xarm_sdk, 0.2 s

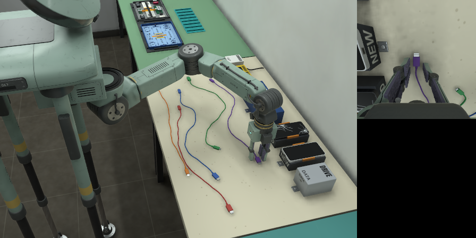R 719 -194 18, 0 0 -100, -100 0 0, 31. Base. Camera 225 -994 972, 18 73 -66, 97 -24 0
arm.set_servo_cartesian([719.4, -194.5, 18.5, -179.8, 0.0, -90.3])
arm.set_gripper_position(217)
base.move(0.0, 0.0, 0.0)

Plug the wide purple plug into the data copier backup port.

arm.set_servo_cartesian([719.5, -194.5, 14.6, -179.8, 0.1, -90.3])
arm.set_gripper_position(0)
base.move(-0.1, 0.0, 0.0)
